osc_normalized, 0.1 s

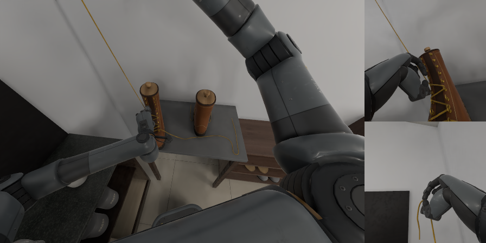R 602 134 720, -5 98 -18, 53 18 83, 0, tips 17 38 108, 24 51 109, 6 45 65, -13 42 58. L 582 26 173, 80 -11 -60, -61 -17 -78, 3, tips 17 -32 107, 25 -60 109, 6 -44 75, -13 -40 67. Base. Camera 124 -21 631, 62 -17 -76, -27 -96 0

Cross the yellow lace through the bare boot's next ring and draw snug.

[0.000, 0.000, 0.000, 0.013, -0.004, 0.000, 0.99, 0.000, 0.000, 0.000, 0.000, 0.000, 0.000, 0.000, 0.000, 0.000, 0.000, 0.000, 0.000, -0.010, 0.014, 0.022, 0.060, -0.040, -0.090, 0.92, 0.000, 0.000, 0.000, 0.000, 0.000, 0.000, 0.000, 0.000, 0.000, 0.000, 0.000, 0.000, 0.000, 0.000, 0.000]
